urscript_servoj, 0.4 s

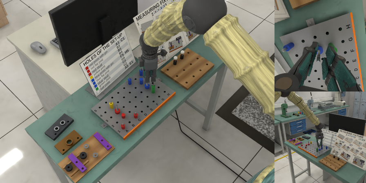R joints 120 -4 -11 85 19 -37 102, 842 -273 101, 0 0 -100, -87 49 0, 20. Torso joints 767. Camera 136 357 1212, 48 -38 -79, -64 -77 -3
servoj([2.0982, -0.0726, -0.1872, 1.4911, 0.3329, -0.6434, 1.7785])
rq_move(208)
set_torso([0.767])

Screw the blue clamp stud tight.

servoj([2.0995, 0.0681, -0.0228, 1.4546, -0.0126, -0.6395, 1.0659])
